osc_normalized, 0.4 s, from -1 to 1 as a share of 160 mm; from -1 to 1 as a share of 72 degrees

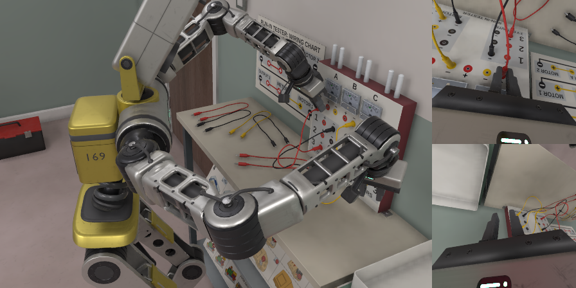R 522 -300 234, 29 37 -88, -79 61 0, 23. L 559 131 222, 54 17 -82, -30 95 0, 10. Base. Camera 111 -972 798, 10 85 -52, 99 -13 -1

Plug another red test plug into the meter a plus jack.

[0.000, 0.000, 0.000, 0.000, 0.000, 0.000, 0.57, 0.035, 0.010, -0.001, 0.000, 0.000, 0.000, 0.99, -0.002, 0.000, 0.000]
